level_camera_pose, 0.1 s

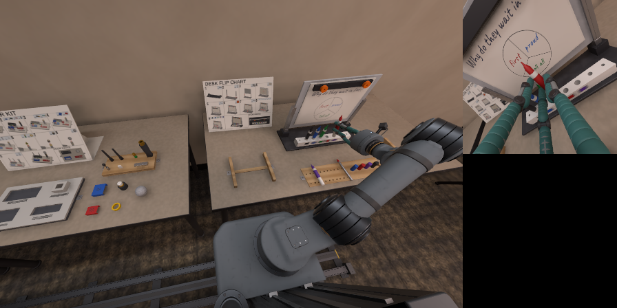R 553 566 614, -18 31 94, 98 0 19, 26. Base. Camera 733, 0 79 61, 100 0 0
R638642403482531594598500519026 B500500500

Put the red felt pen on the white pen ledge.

R640646409482515597598500518018
